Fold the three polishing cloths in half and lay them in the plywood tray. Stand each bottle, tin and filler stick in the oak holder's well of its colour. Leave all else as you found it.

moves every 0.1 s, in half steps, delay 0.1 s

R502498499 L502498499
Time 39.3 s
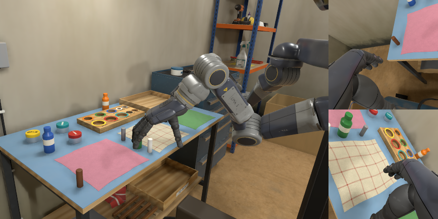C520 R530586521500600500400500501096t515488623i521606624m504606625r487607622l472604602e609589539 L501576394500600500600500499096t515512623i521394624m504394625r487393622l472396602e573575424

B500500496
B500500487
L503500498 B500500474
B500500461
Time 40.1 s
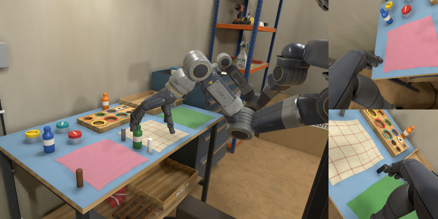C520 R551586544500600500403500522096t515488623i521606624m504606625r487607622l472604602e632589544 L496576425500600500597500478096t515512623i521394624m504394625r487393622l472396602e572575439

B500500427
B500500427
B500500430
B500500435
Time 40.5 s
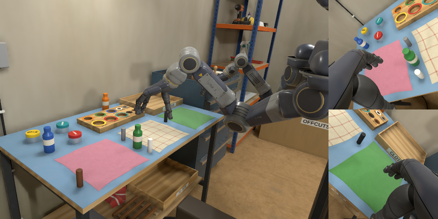C520 R578586561500600500410500544096t515488623i521606624m504606625r487607622l472604602e657589543 L497576458500600499590500456096t515512623i521394624m504394625r487393622l472396602e575575455

B500500443
B500500452
B500500462
B500500475
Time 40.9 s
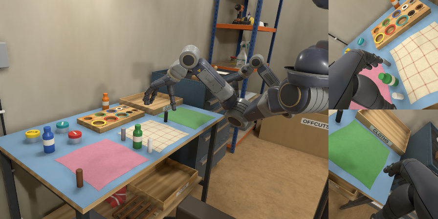C520 R599586569500600500418500557096t515488623i521606624m504606625r487607622l472604602e674589540 L503576480500600499582500443096t515512623i521394624m504394625r487393622l472396602e579575465

B500500488
hold
hold
hold
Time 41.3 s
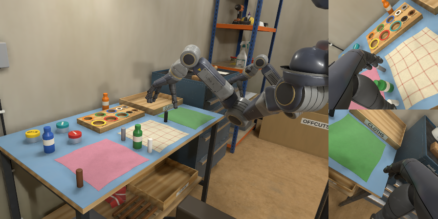C520 R601586570500600500419500558096t515488623i521606624m504606625r487607622l472604602e676589539 L504576483500600499581500442096t515512623i521394624m504394625r487393622l472396602e580575466

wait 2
L501498497
L499492498501500502500
L496482500505500504500e489500497
L495470503506500506500e484500496
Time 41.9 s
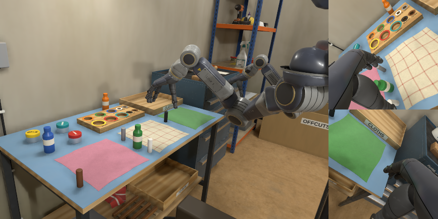C520 R601586570500600500419500558096t515488623i521606624m504606625r487607622l472604602e676589539 L504575483499600500581501441096t515512623i521394624m504394625r487393622l472396602e579575466

L493462504509500508500e481498495
L494452506510500510500e478498494
L495444507511502512500e473498493
L496436509513504515500e467498491
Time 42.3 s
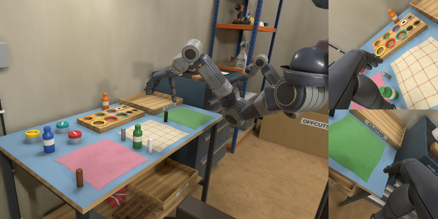C520 R601586570500600500419500558096t515488623i521606624m504606625r487607622l472604602e676589539 L502565485492599507581510442096t515512623i521394624m504394625r487393622l472396602e574574465

L500430509514504517500e464498489
L506426510513506518500e460496486
L511424512513508518500e455494482
L517424513511508519500e453494478
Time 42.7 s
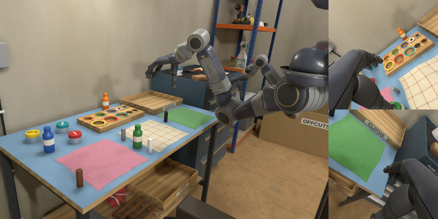C520 R601586570500600500419500558096t515488623i521606624m504606625r487607622l472604602e676589539 L502550489480596517576527440096t515512623i521394624m504394625r487393622l472396602e565573462

L524428514508510518500e451494475
L534438515506514519500e448494470
L541448516502516520500e449494467
L546460515498516517500e448490465
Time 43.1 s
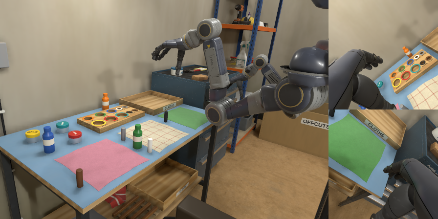C520 R601586570500600500419500558096t515488623i521606624m504606625r487607622l472604602e676589539 L508535493467591524565541436096t515512623i521394624m504394625r487393622l472396602e554572455

L548474516493516516500e448490461
L552492514487518514500e450490457
L562508515482522513500e452486456
L578522515476528511500e454480460
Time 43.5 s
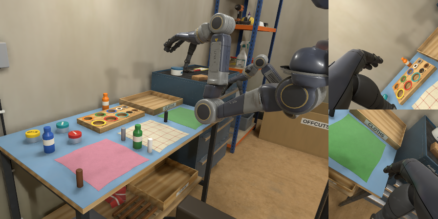C520 R601586570500600500419500558096t515488623i521606624m504606625r487607622l472604602e676589539 L519531497459588522550542425096t515512623i521394624m504394625r487393622l472396602e543569447

L581526513480524509500e457474460
L568522514493514504500e457472458
L554526518505504497500e459474452
L547536517509500492500e461476448
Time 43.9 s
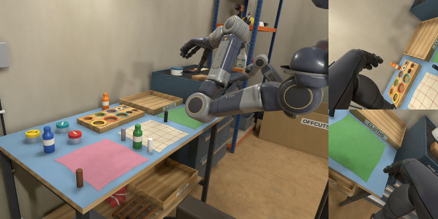C520 R601586570500600500419500558096t515488623i521606624m504606625r487607622l472604602e676589539 L534536501456588519537536415096t515512623i521394624m504394625r487393622l472396602e533563437

L544550509507500489500e464478445
L542564501503500485500e469478446
L535574494499498482500e474478446
L532580487495494480500e478478450
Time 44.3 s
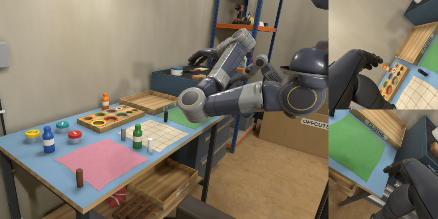C520 R601586570500600500419500558096t515488623i521606624m504606625r487607622l472604602e676589539 L544549503464591521541536416096t515512623i521394624m504394625r487393622l472396602e526557425

L528582477494492478500e481478451
L524582470493490476500e484480452
L520580466491490475500e490482458
L518574462489488476500e489480460
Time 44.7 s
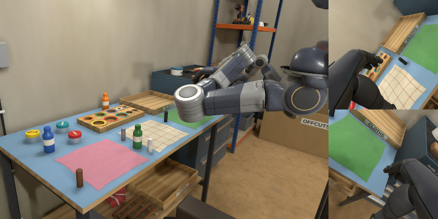C520 R601586570500600500419500558096t515488623i521606624m504606625r487607622l472604602e676589539 L550568497479597514552523418096t515512623i521394624m504394625r487393622l472396602e523553415

L517566461488486479500e491482468
L512558461490488483500e493484467
L510550465491488484500e495488471
L509540467492490486500e499494478
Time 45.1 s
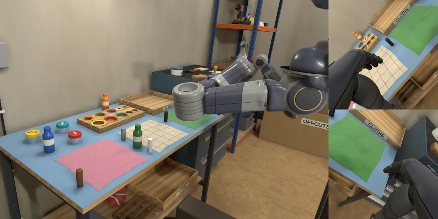C520 R601586570500600500419500558096t515488623i521606624m504606625r487607622l472604602e676589539 L554583489493600505562508422096t515512623i521394624m504394625r487393622l472396602e521549408

L507530473494492490500e499496482
L507522480496492493500e500496491
L505512488498496497500e500494496
hold
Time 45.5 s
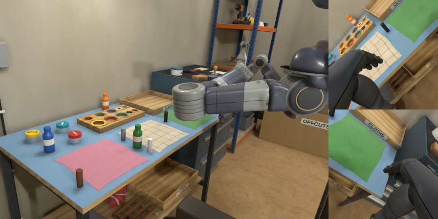C520 R601586570500600500419500558096t515488623i521606624m504606625r487607622l472604602e676589539 L555589484500600500567501426096t515512623i521394624m504394625r487393622l472396602e521548406

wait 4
L501498497
hold
hold
R499500489t500503501i500497501m500497500r500497500l500498501
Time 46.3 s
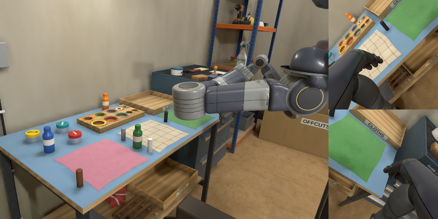C520 R601586570500600500419500558096t515488623i521606624m504606625r487607622l472604602e676589539 L555589484500600500567500426096t515512623i521394624m504394625r487393622l472396602e521548405

R494500481500498500500t500511501i500489501m500488500r500488500l500491504 L501498497
R487500466500496500500t500512501i500489501m500488500r500488500
R484500452500494500500t500512500i500489500m500488500r500489500
R479502436500492500500t500511500i500489500m500488500r500489500l501492503
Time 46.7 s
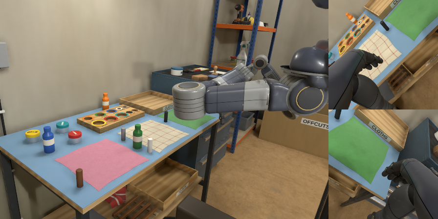C520 R599587563500600500417500556078t515501624i521593626m504593625r488594622l472596606e674590538 L555589484500600500567500426096t515512623i521394624m504394625r487393622l472396602e521548405

R474504427500492500500t500505500i500498500m500498500r500494500l501494503
R472504424500490500500t501519500i500491500m500495500r500495500l500493502e479506503
R472502424500490500500t500503500i500499500m500499500l500496501e478502506 L501500497
R474502423500490500500t501516498i500491499m500493499e472502504
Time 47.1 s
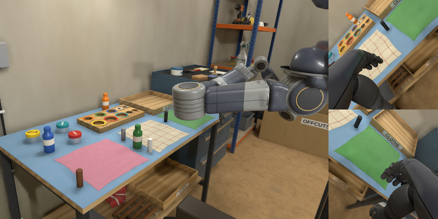C520 R592588547500600500414500550055t516515625i521584626m504586625r488586622l472587609e670592538 L555589483500600500567500426096t515512623i521394624m504394625r487393622l472396602e521548405

R474504423500490500500t499494500i500501500m500498500
R474504423500490500500i500501500
R473502425500492500500
R477502435500492500500
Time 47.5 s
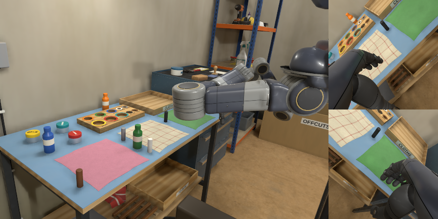C520 R586589530500600500410500544059t515511625i521584626m504584625r488585622l472587609e661592539 L555589483500600500567500426096t515512623i521394624m504394625r487393622l472396602e521548405

R481502446500494500500
R488502463500496500500
R494500478
R499500489498498501500e498496504
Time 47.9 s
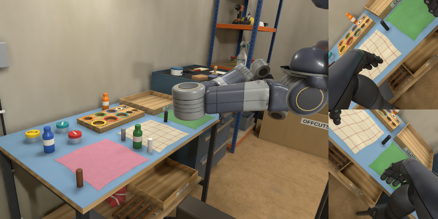C520 R583589522500600500409500541060t514510625i521584626m504584625r488585622l472587609e655592539 L555589483500600500567500426096t515512623i521394624m504394625r487393622l472396602e521548405

hold
hold
R502498499
hold
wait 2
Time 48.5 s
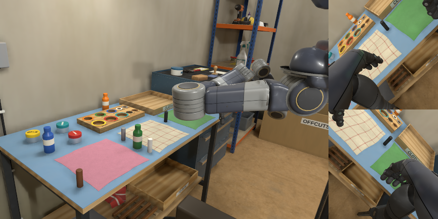C520 R583589521500600500409500540060t514510625i521584626m504584625r488585622l472587609e656592540 L555589483500600500567500426096t515512623i521394624m504394625r487393622l472396602e521548405

R502498496
hold
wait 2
B502499500
B508494500
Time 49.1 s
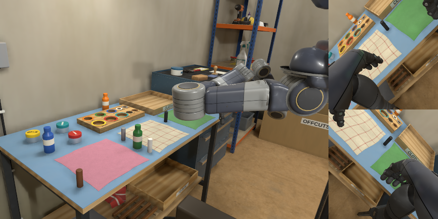C520 R583589521500600500409500540060t514510625i521584626m504584625r488585622l472587609e655592540 L555589483500600500567500426096t515512623i521394624m504394625r487393622l472396602e521548406

B518488500
B527482500
B535476500
B542471500
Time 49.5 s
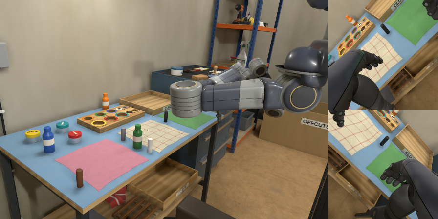C520 R579589531500600500409500540060t514510625i521584626m504584625r488585622l472587609e651592553 L552589493500600501567501426096t515512623i521394624m504394625r487393622l472396602e516548418

B547468500
B550466500
B552464500
L503498498 B553464501
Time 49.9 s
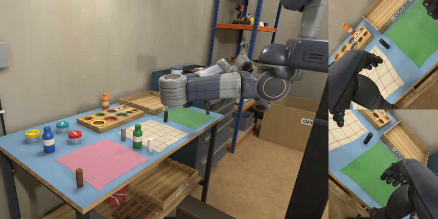C520 R570589556500600500409500540060t514510625i521584626m504584625r488585622l472587609e642592578 L543589518500600500567500426096t515512623i521394624m504394625r487393622l472396602e507548443

B552465501
B550467500
B545469500
B539473500
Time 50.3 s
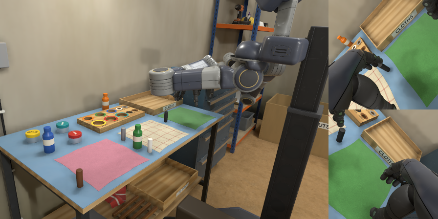C520 R561589582500600500408500540060t514510625i521584626m504584625r488585622l472587609e632592603 L533589544500600500567500426096t515512623i521394624m504394625r487393622l472396602e498548468

L504498495500500500500 B532478500
B524484500
B515489500
L500498493 B507495500
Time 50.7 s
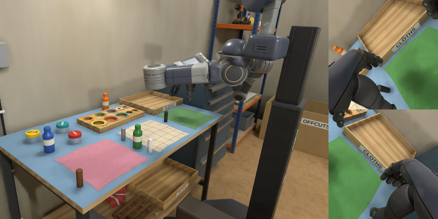C520 R556589597500600499408500540060t514510625i521584626m504584625r488585622l472587609e628592616 L528589559500600500567500426096t515512623i521394624m504394625r487393622l472396602e493548481

hold
hold
hold
hold
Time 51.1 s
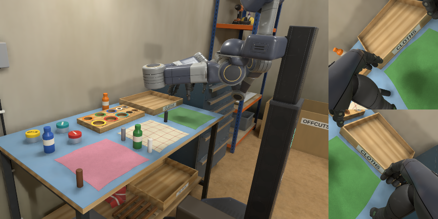C520 R555589597500600500408500540060t514510625i521584626m504584625r488585622l472587609e628592616 L528589559500600500567500426096t515512623i521394624m504394625r487393622l472396602e493548482

hold
hold
hold
hold
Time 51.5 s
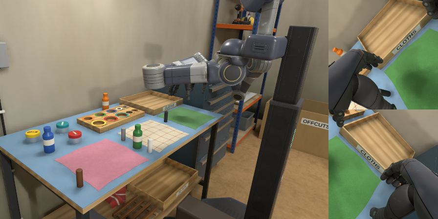C520 R555589597500600500408500540060t514510625i521584626m504584625r488585622l472587609e628592616 L528589560500600500567500426096t515512623i521394624m504394625r487393622l472396602e493548482

R501508497 L502508499t500493501i500507501m500508500r500508500l500505503
R501518497 L502518499t500489501i500512501m500512500r500512500l500509505
R502530499 L502530499t500488501i500513501m500512500r500512500l500509504
R503538498 L502538499t500488500i500511500m500512500r500512500l501510504
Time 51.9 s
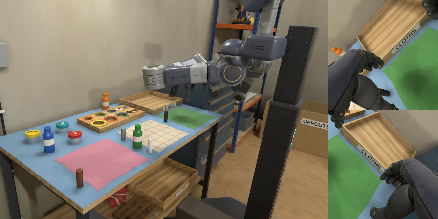C520 R555592597500600500408500540060t514510625i521584626m504584625r488585622l472587609e631595613 L528592560500600500567500426084t515503624i521405626m504403625r488403622l472402606e493551481

R502542496 L502540499t500497500i500500499m500501500r500506500l501505502
R501542497 L501542497t500488500i500505500m500503500r500506500l500505502e503514494
R501542497 L502542499t500496500i500503500m500504500l500504501
R502542496 L502542499t500496500i500506500r500504500
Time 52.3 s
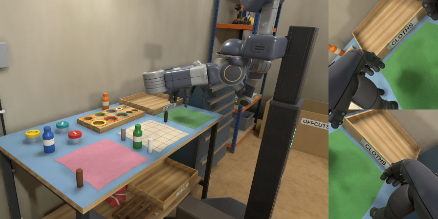C520 R555602597500600500408500540060t514510625i521584626m504584625r488585622l472587609e637601604 L528602559500600500567500426066t515492625i521412625m504410625r488412622l472410609e494555480

R502542496e533514465 L502540499i500501500m500501500r500502500
R502540496 L502540499t501484499i500508500m500503500
R502540496 L502542499t499500500i500501500
R501542497 L502540499t500503500m500502500
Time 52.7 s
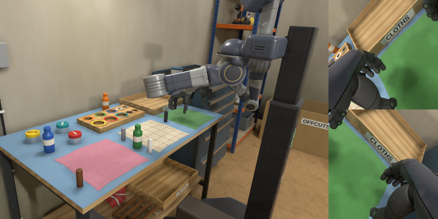C520 R555611596500600500408500540060t514510625i521584626m504584625r488585622l472587609e644603596 L528611560500600500567500426052t516483624i521418625m504414625r488415622l473413609e496560479

R502538499 L502536499
R502530499 L502530499t500503500e503510498
R501522497 L502522499e503504501
R502514499 L502514499e502504499
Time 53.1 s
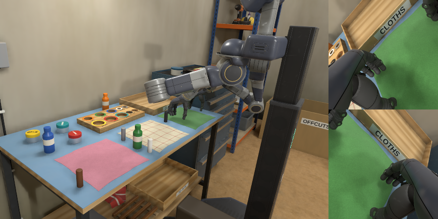C520 R555619596500600500408500540060t514510625i521584626m504584625r488585622l472587609e649603593 L528619560500600500567500426059t515490625i521416625m504415625r488415622l473413609e497562478

R502510499 L502510499e502506499
R502508499 L502508499e502506499
R502508499 L502508499e502506499
R502508499 L502508499e500502500
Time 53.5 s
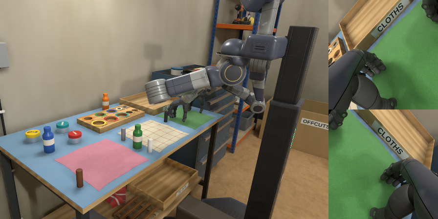C520 R555621596500600500408500540060t514510625i521584626m504584625r488585622l472587609e650603593 L528621560500600500567500426059t515490625i521416625m504415625r488415622l473413609e497564478

hold
L502500499
hold
R502500499
hold
R502502499 L502502499
R502504499 L502504499
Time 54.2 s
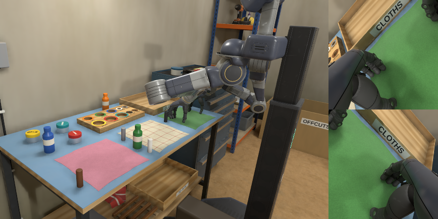C520 R555622596500600500408500540060t514510625i521584626m504584625r488585622l472587609e651603593 L528622560500600500567500426059t515490625i521416625m504415625r488415622l473413609e497564478

hold
R502504499t501500500
hold
Rt501499499
Rt501503500i500496500m500496500r500496500l500496500 Lt500497500i500504500m500504500r500504500l500504500
Rt501511500i500489500m500488500r500488500l500488500 Lt500489500i500512500m500512500r500512500l500511500
Rt500512500i500488500r500488500l500489500 Li500512500r500512500l500511500
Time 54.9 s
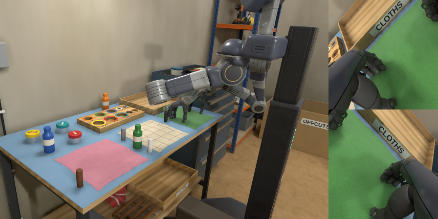C520 R555622596499600500408499540059t515510624i521583626m504584625r488583622l473584609e651603593 L528623560500600500567500426058t515490625i521418625m504416625r488418622l473416610e497564478

Rt500512500i500488500m500488500r500489500l500490500 L501502497t500489500i500511500m500512500r500511500l500510500
Rt500511500i500494500m500495500l500496500 Lt500490500i500505500m500505500r500505500l500504500
Rt500505500i500498500m500495500l500496500 Lt500496500i500505500m500505500r500503500l500504500
Rt501514497i500488498m500495499r500495500l500495500 Lt500494500
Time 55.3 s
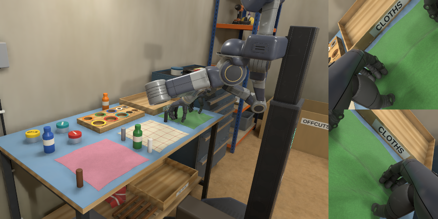C520 R555622596499600500408499540040t515519625i521575626m504571625r488570622l472572609e651603593 L528622560500600500567500426038t515481625i521428626m504428625r488430622l472427610e497564478

Rt503530491i499479495m500491497r500495500l500494500 L499504498500498500500t501489498i500506499m500503499r500505500l500506500
Rt504540484i499472492m500488496r500495500l500495500 Lt502474493i499514496m500506498r500506500l500506500
Rt503525489i499481494r500495500l500495500 Lt503466488i499519494m500509497l500505500
Rt501507498i500491498m500495500r500494500l500494500 Lt502480493i499513496m500507498r500503500l500503500
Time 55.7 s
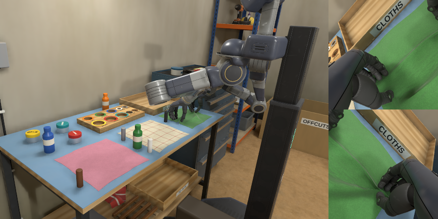C520 R555623596500600500408500540000t517545618i521559623m504560622r488564622l472566609e651603593 L528623560500600500568500426013t516464622i521437624m504434624r488435622l472434610e497564478

Rt500500501i500494499m500499501r500495500l500495500 Lt500499500i500503500m500503500r500504500l500504500
Rt499496502i500496500m500499501r500495500l500496500 Lt499507503i500501501m500500501r500504500
Rt499495503m500499501r500496500l500496500 Lt499509504i500500501r500504500l500503500
Rt499493503i500498500 Lt499508503i500499501m500500501r500503500l500503500
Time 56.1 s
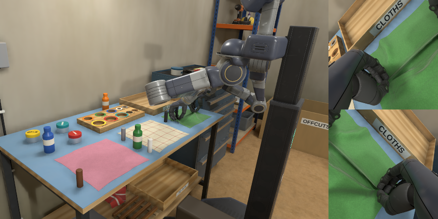C520 R555623596500600500409500540001t517542620i521558624m504558623r488557622l472560609e651603593 L528623560500600500568500426002t516458620i520443623m504439623r488440622l472438610e497564478

Rt499494503i500500501m500500501r500497500l500497500 Lt500506502i500498501
Rt499495502 Lt500505502m500499501
Lt500505502i500498501r500501500
Rt500497501m500499501r500498500l501498500 Li500498501l500501500
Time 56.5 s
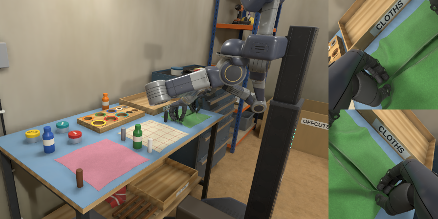C520 R555623596500600500408500540006t516536623i521556624m504558625r488554622l472556610e651603593 L528623560500600500568500426009t516464623i520441624m504439624r488443622l472441610e497564478

Lr500501500
hold
Lt499504501m500500501
hold
Rt500501500i500498500m500499500 Lt500501500i501500500
Rt501513496i499492498m500496499 Lt501489497i500506498m500504499r500501500l500501500
Rt503526489i499486495m500492497r500499500l500499500 Lt503476490i499513495m500507497
Rt504533482i499482491m501489495 Lt504468484i499518493m500510496
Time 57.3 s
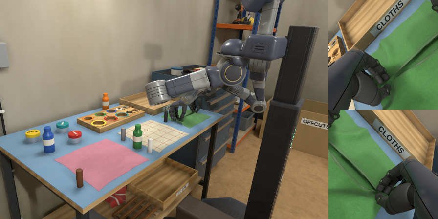C520 R555623596500600500408500540001t516539623i521554624m504556625r488552622l473554610e651603593 L528623560500600500568500426000t516458621i521444624m504442624r488444622l472442610e497564478

Ri499481491m501489495r500498500l500498500 L502500499m500508497r500501500l501501500
Rt504532482i499480491 Lt504472485i499518493r500502500l501502500
Rl500498500 Li498520492m501507498r500503500l500503500
Rt504533482i499479490m500488495r500498500 Lt504473485i499522491r500503500l500503500
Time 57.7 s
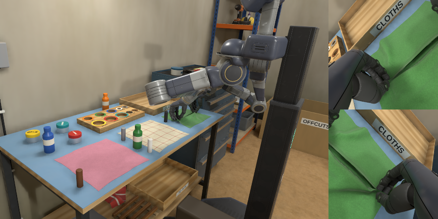C520 R555622597500600500409500540000t516540622i521555625m505555624r488550622l473552610e651603593 L528623560500600500568500426000t515455621i518442625m504446623r488446622l473444610e497564478

Rl500498500 Lm501508497r500503500l500503500
Ri498478490 Lt506472484i502523490
Lm500509496r500502500
Rt505534481 Li499524489l500501500
